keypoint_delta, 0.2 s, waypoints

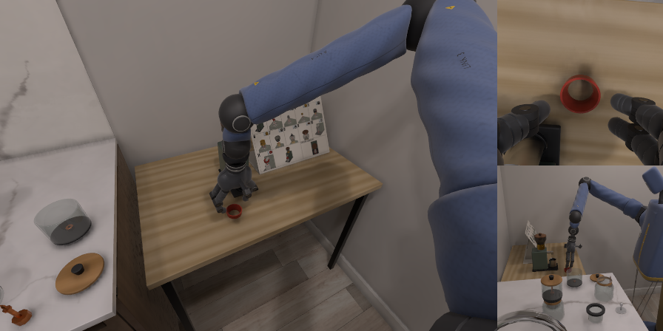R -54 561 528, -8 99 15, -89 0 -45, 69, tips 0 -47 177, 15 45 178, -15 45 178. Base. Head -17 37. Camera 634, 0 61 80, 100 0 0

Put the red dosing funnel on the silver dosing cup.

R500535505504500502496500498t500499500i500500500m500499500 B500500500 E501500
